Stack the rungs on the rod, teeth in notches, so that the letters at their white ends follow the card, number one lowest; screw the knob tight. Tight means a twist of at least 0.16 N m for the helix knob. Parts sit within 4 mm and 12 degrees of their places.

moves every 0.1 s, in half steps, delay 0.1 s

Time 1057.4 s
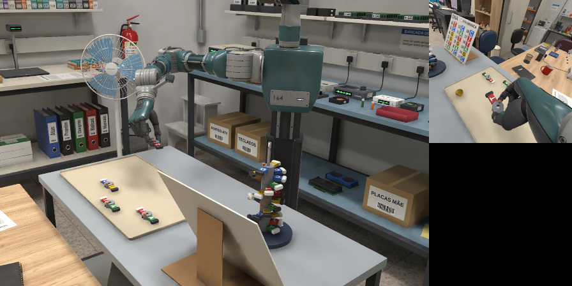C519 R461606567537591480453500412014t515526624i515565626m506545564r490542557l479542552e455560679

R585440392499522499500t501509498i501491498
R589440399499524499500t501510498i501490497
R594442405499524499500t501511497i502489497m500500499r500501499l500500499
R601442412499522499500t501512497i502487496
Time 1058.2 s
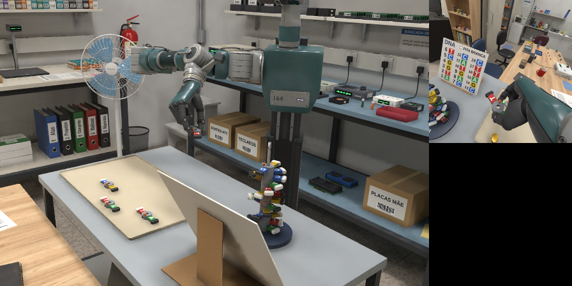C519 R498584529529591470429500430013t515527624i515565625m506545563r490543556l478542551e445550616

R621450429500514500500e564448345
R622462431500512500500e579456355
R618474429e586464374
R607488429
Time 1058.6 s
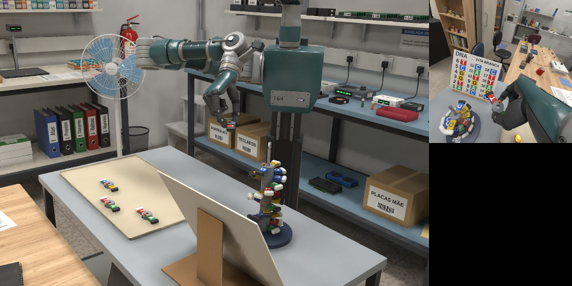C519 R521575514526591467422500438013t515526624i515565625m506545563r490543556l478542551e460540586

R577496444
R547502462497502500500
R520502483
R509500494t501509498i501492498m500501499
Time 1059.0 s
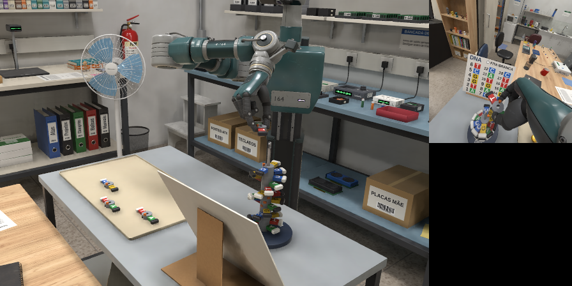C519 R535574503525591467421499439013t515526624i515565625m506545563r490543556l478542551e470539575

Rt500506499i500495499m500501500
Rm500500502r500499501l500500501
Ri501494499
Rm500499502r500499502l501499502
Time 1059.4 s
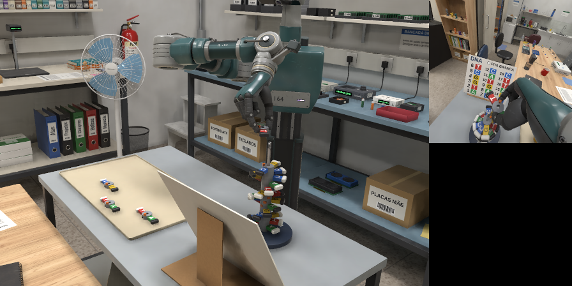C519 R535574503526591466421499439014t515526624i515566626m506545564r490542557l478542551e470539575

R503500503
R503500506
hold
hold
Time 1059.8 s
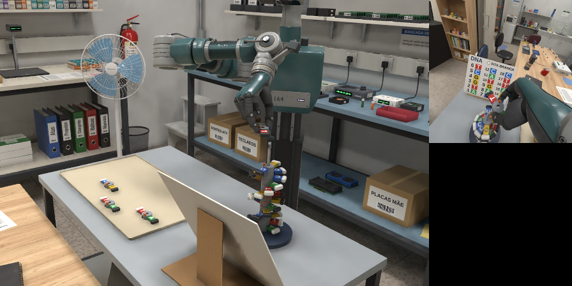C519 R535575503526591466421499439014t515526624i515566626m507544565r490542559l479541553e470539575

hold
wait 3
R508502500
R514506497
R521512493
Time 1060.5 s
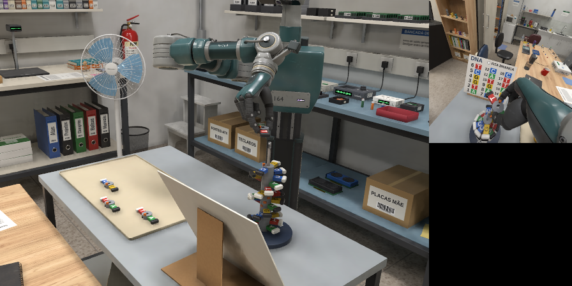C519 R536575503526591466421499439014t515526624i515566626m507544565r490542559l479541553e471539574

R524514490
R523516492
R516514496
R508512500
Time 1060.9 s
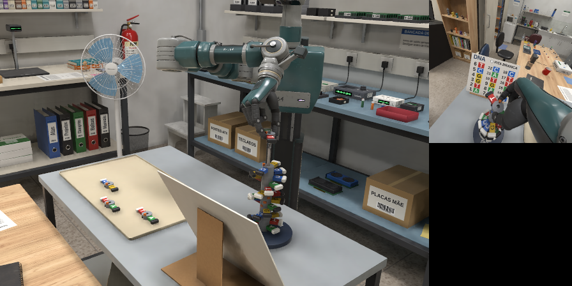C519 R540578501526591466421499439014t515526624i515566626m507544565r490542559l479541553e474541571

R504508501
R503508503
R503506503
R501506501
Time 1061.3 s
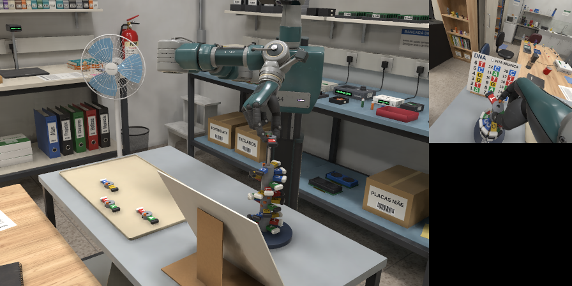C519 R540580501526591466421499439014t515526624i515566626m507544565r490542559l479541553e474542571

R503504500
R503504500
Re497494503
hold
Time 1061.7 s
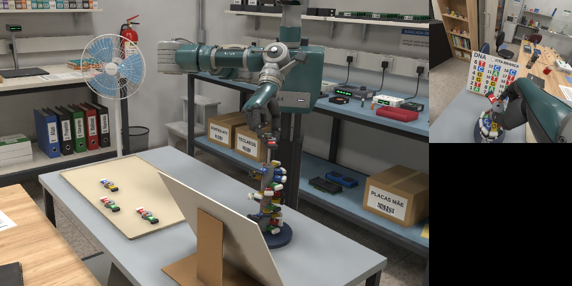C519 R540581501526591466421499439014t515526624i515566626m507544565r490542559l479541553e474542571

hold
hold
R503522503
R503542503
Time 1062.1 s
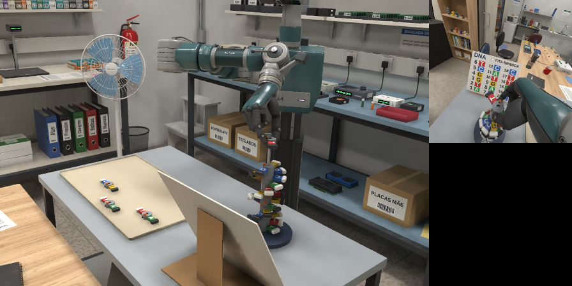C519 R540582501526590466421499439014t515526624i515566626m507544565r490542559l479541553e474542571

R503538503
hold
R504500501500500500500
hold
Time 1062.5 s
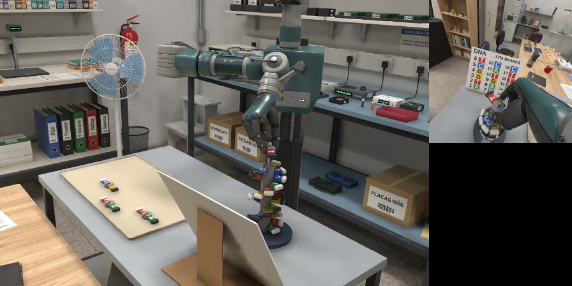C519 R540587501526591466421500439014t515527624i515566626m507544565r490542559l479541553e473544570

hold
R501512501
R501526501500502500500
R501536501
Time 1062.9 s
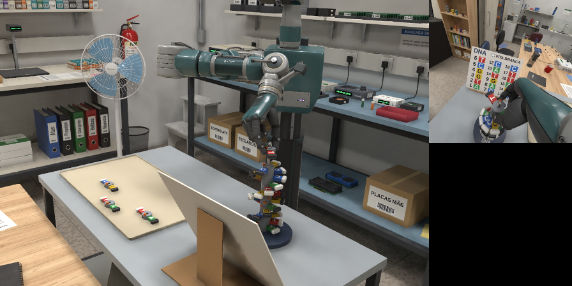C519 R540589501526591466421500439014t515527624i515566626m507544565r490542559l479541553e473546570

R504532501
R504524501
R503516503
R503512503
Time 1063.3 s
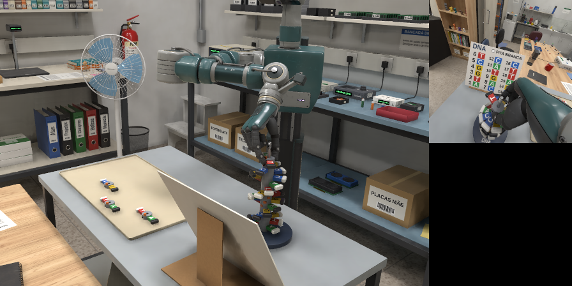C519 R540595501526591466421500439014t515527624i515566626m507544565r490542559l479541553e474549570

R501508501t501504499i500495499m500500501
Rt500501500i500498500
Rt500499500i500501500m500500499
Rt500499500m500500499
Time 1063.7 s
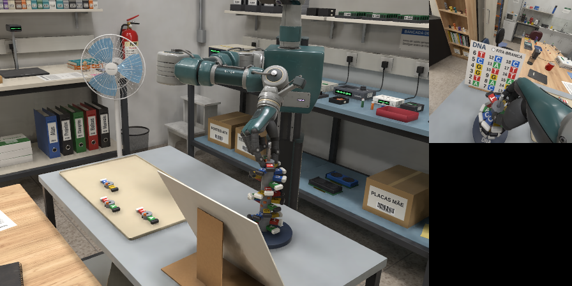C519 R540596501526591466421500439015t515526625i515567626m507544565r490542559l479541553e473550570

Rt500498500i500502500
Rt500498500i500503500
Rt500495500i500506500m500500502r500500501l500500501
Ri500506500m500499505r500500502
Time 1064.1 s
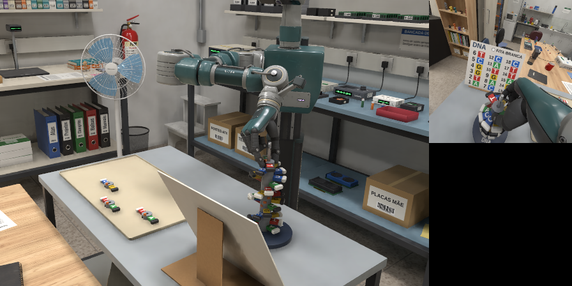C519 R540596501526591466421500439020t515523625i515571626m507544565r490542559l479541553e473550570

Rm500500506l500499502
Ri500501499m500500506r500500502
Rm500500504r500500502l500500502
Rm500500503l500500502
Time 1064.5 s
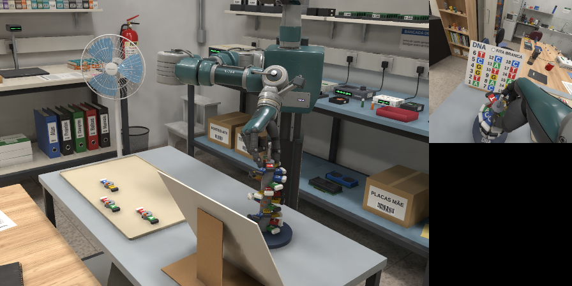C519 R540596501526591466421500439024t515520625i515574625m507543573r490542562l478540556e473550570

Rr500500502
Rl500500502
Rr500500502
Rl500500502
Rr500499501
Rr500499501
R501490504l501499501e496490504
R498478510r500499501e496480507
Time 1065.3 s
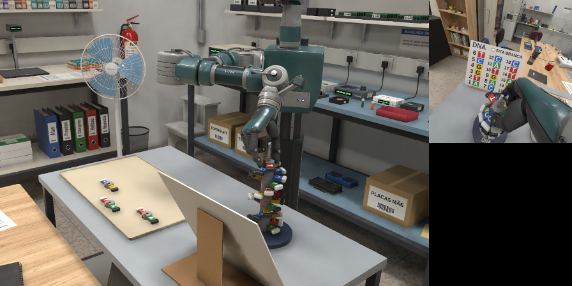C519 R540596501526591466421500439024t515520625i515574625m507543574r490541565l478540559e473549570

R484464527e481478521
R463456551
R437466559
R416494554500498500500
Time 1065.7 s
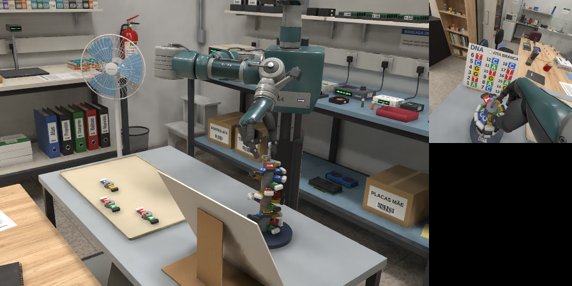C519 R535589507526591466421500439024t515520625i515574625m507543574r490540566l479539560e466545578

R401528536501490501500e421524597
R388552520501480501500e417538618
R380566512501470501500e424540634
R375570510500462500500e438544637
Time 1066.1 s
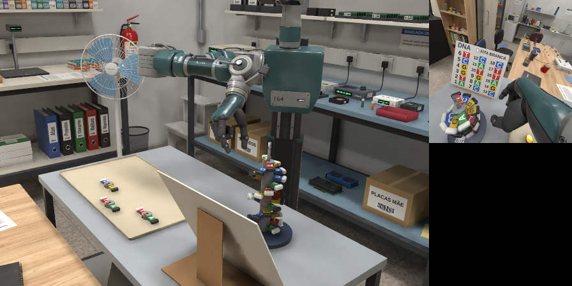C519 R514595514529591469426500432024t515520625i515574625m507543574r490540566l479539560e451552599

R375568510499458501500e453536632
R375566510499456501500e471524616
R380570509500456500500
R385562506500458500500
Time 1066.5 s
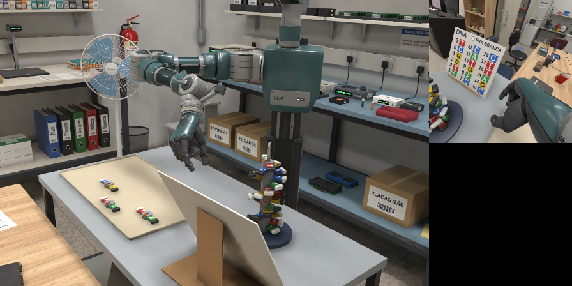C519 R489609516536591479449500414024t515520625i515574625m507543574r490540566l479539560e444557622

R391562506499462501500
R394564506499466501500
R402568506499472501500
R429572505499482501500
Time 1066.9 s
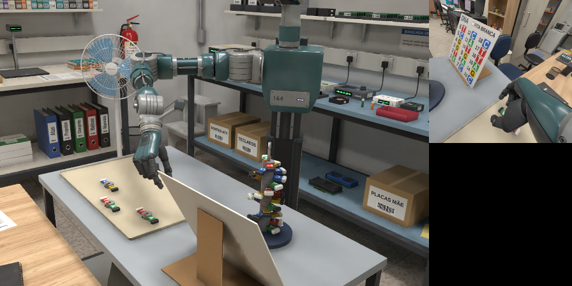C519 R467622517541591489472501404024t515520625i515574625m507543574r490540566l479539560e443560627

R460572505
R487552504499496501500
R499528501
hold
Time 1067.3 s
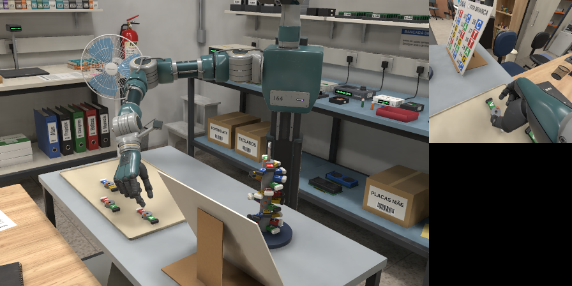C519 R459634518541591490478500402024t515520625i515574625m507543574r490540566l479539560e444564625

hold
hold
hold
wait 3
R504508501500502500500t500502500i500498500
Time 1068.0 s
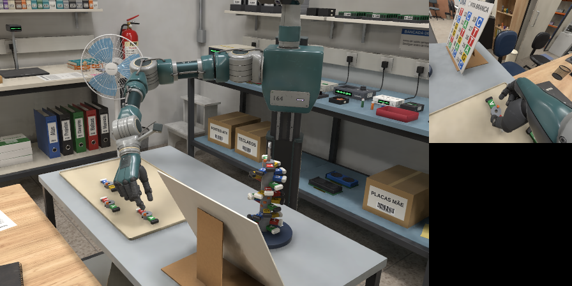C519 R459635518541591490478499402024t515520625i515574625m507543574r490540566l479539560e444564625

R504518501500504500500t500505499i500497500l500500499
R504534501500506500500t500502500i500499500
R504540501500506500500t500503500i500498500e503508486
R504534501t500499500i500499500e503508489
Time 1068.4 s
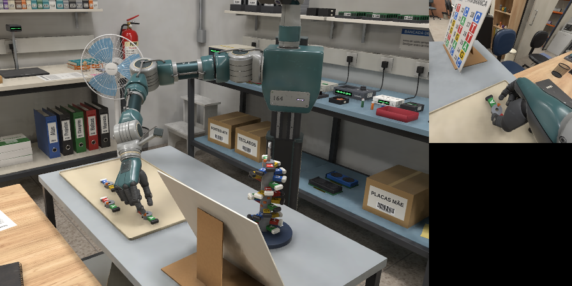C519 R459641518541591489475500403020t515523624i515572625m507543574r490540566l479539559e444566623

R504518501t500502500i500498500e501504493
R503506503t500504500i500496500l500500501
hold
Rt500504500i500496500
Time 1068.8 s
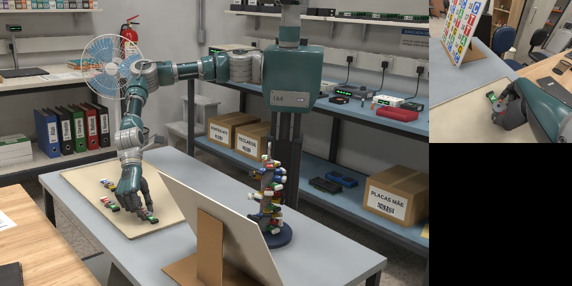C519 R459644518541591489474500403015t515526624i515569625m507543574r490540566l479539560e444566622

Rt500504500i500496500
Rt500502500i500498500
Rt500506498i501494498m500500498r500500499l500501498
Rt501511497i502489497m500500497r500500497l501500497
R504496501t501512497i502488497m500500497l501500497
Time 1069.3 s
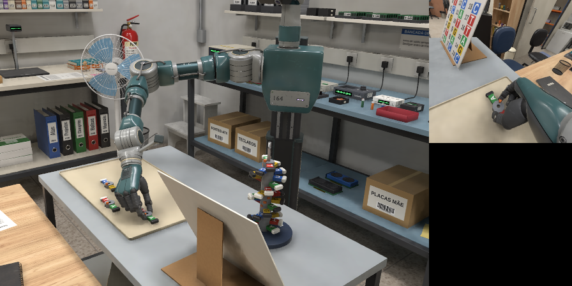C519 R459644518541591489474500403013t515528624i516567625m507543572r490540565l479539558e444566622

R504480501t501512497m500500497r500500497l501501497
R507458501m500500497r500500497l501500497
R518422499i501489497m500500497r500500497l500500498
R537392495t501512497m500500497r500500497l500500498
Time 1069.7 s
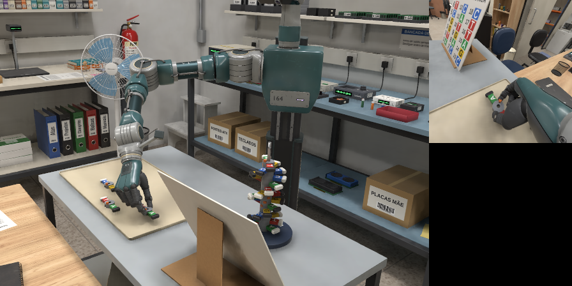C519 R460636518541591489474500403012t515528624i516567625m507544568r491540561l479539555e444564624

R567380485
R589386480m500500497r499501497l500501498
R605392476500502500500
R606394477e507466465
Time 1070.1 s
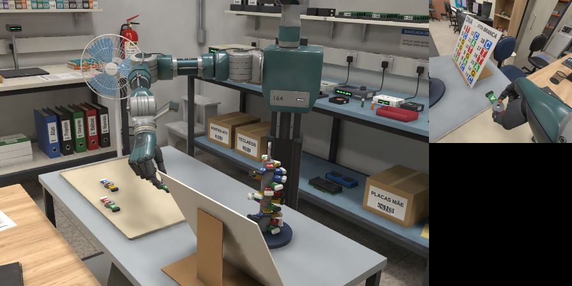C519 R476613514540591488474499403012t515528624i516567625m507544565r490540557l479540552e443558623

R606394477m500501498r500501499l500501499e509460455
R606394477
R606394477
R608396478t502512497r500502499l500501499
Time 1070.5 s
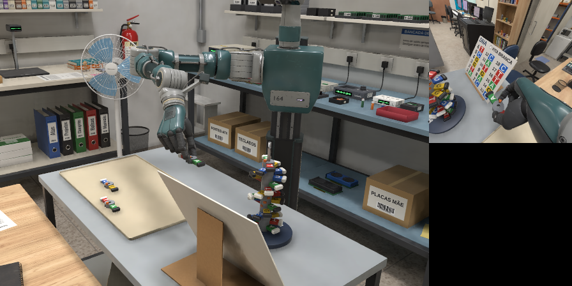C519 R496593509540591488473499404013t515528624i516567625m507545563r490541557l478541551e446550613

R613402476e529452430
R620414474501502499500e539448420
R626438472e548454414
R625462473e552460418
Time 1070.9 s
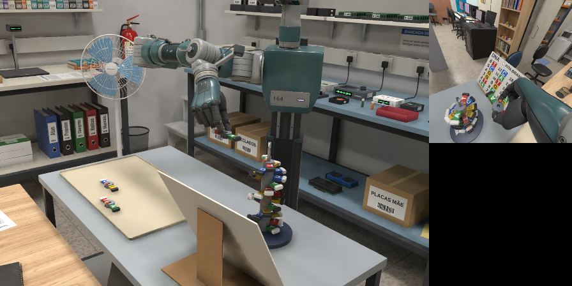C519 R519576503540591489472500404013t516528624i516567625m507545563r490543556l478542551e453541597

R602486478
R568496487
R535500493
R516500499
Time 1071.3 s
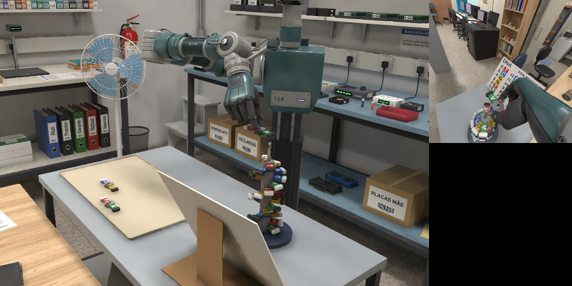C519 R534574500540591489472501404013t516528624i516567625m507545563r490543556l478542551e461537587

R507498501
hold
hold
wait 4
R508504503
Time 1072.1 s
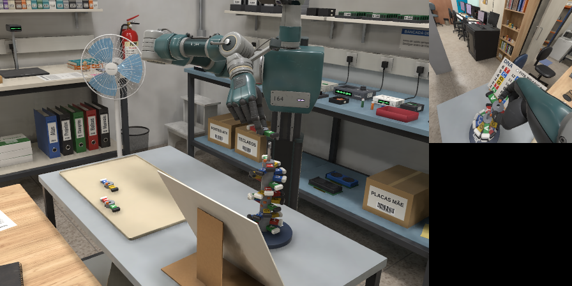C519 R534574500540591489472500404013t516528624i516567625m507545563r490543556l478542551e461537587

R516506504
R524512507
R527514507
R523516506
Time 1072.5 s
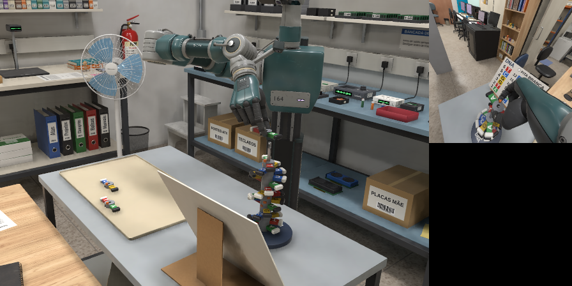C519 R538576501541591489472500404013t516528624i516567625m507545563r490543556l478542551e462537585

R516516504
R508514503
R506510503
R503506503
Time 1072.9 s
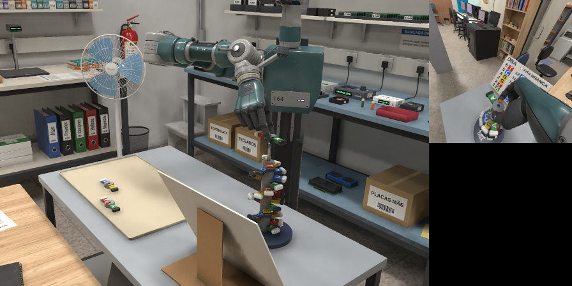C519 R540579501540591489472500404013t516528624i516567625m507545563r490543556l478542551e462538584

R503506503
R501506501
R503504500
R503502500
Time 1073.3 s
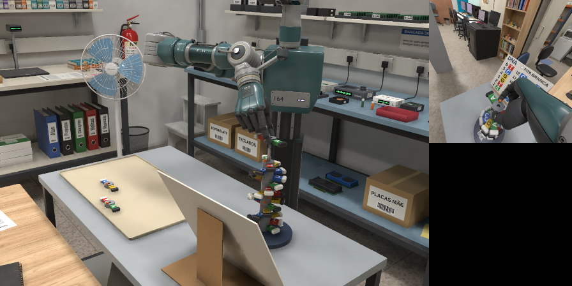C519 R540580501541591489472500404013t516528624i516567625m507545563r490543556l478542551e462539584

hold
R503500503
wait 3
R501522501
R503542500
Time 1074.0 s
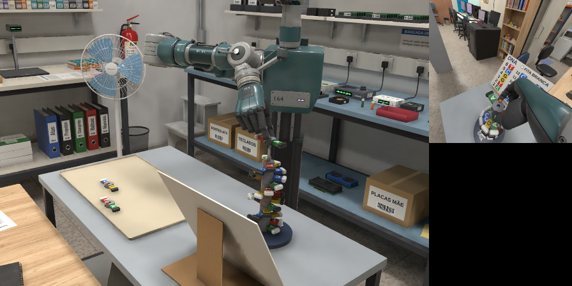C519 R540582501541591488472500404013t516528624i516567625m507545563r490543556l478542551e462539584

R503538503
R504514501
hold
hold
